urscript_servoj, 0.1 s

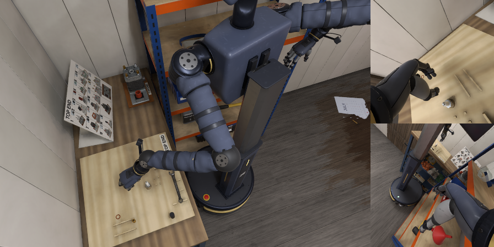R joints 72 143 -118 115 124 -70 -132, 18 -467 242, 0 0 -100, 13 99 0, 96, tips 15 -12 123, 21 106 124, 4 106 125, -13 107 122, -28 104 102. L joints -66 7 48 116 21 -41 49, 33 568 112, 1 -1 -100, -31 -95 0, 30, tips 15 -24 124, 24 -69 125, 6 -70 125, -10 -41 66, -21 -39 59. Torso joints 930. Base. Camera -430 560 1135, 47 -30 -83, -59 -81 -4
servoj([1.2550, 2.4953, -2.0522, 2.0150, 2.1579, -1.2197, -2.3002]) # right
rq_move(0) # right
set_thumb([0.015, -0.012, 0.123]) # right
set_index([0.021, 0.106, 0.124]) # right
set_middle([0.004, 0.106, 0.125]) # right
set_ring([-0.013, 0.107, 0.122]) # right
set_little([-0.028, 0.104, 0.102]) # right
servoj([-1.1571, 0.1172, 0.8298, 2.0265, 0.3595, -0.7083, 0.8556]) # left
rq_move(175) # left
set_thumb([0.015, -0.024, 0.124]) # left
set_index([0.024, -0.069, 0.125]) # left
set_middle([0.006, -0.070, 0.125]) # left
set_ring([-0.010, -0.041, 0.066]) # left
set_little([-0.021, -0.039, 0.059]) # left
set_torso([0.930])
set_base([0.000, 0.000, 0.0000])

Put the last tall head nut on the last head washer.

servoj([-1.1315, 0.1043, 0.8983, 1.9375, 0.3735, -0.7319, 0.9021]) # left
rq_move(174) # left
set_ring([-0.010, -0.040, 0.066]) # left
set_base([0.000, 0.000, 0.0002])
